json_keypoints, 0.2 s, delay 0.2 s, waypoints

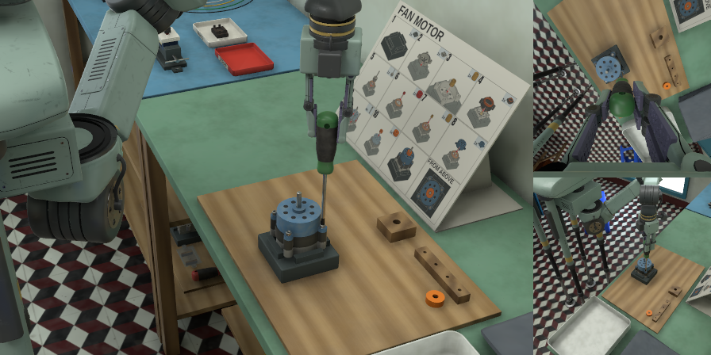R 600 -28 276, 0 0 -100, 88 -48 0, 31. Base. Camera 122 -944 864, 32 77 -55, 92 -38 0
{"arm": {"points": [600.2, -27.4, 396.5, 577.9, -15.5, 276.4, 622.5, -40.2, 276.5]}, "base": [0.0, 0.0, 0.000]}

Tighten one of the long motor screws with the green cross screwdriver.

{"arm": {"points": [600.9, -28.8, 394.4, 588.0, -12.5, 274.4, 613.6, -45.8, 274.5]}, "base": [-0.3, 0.1, 0.000]}
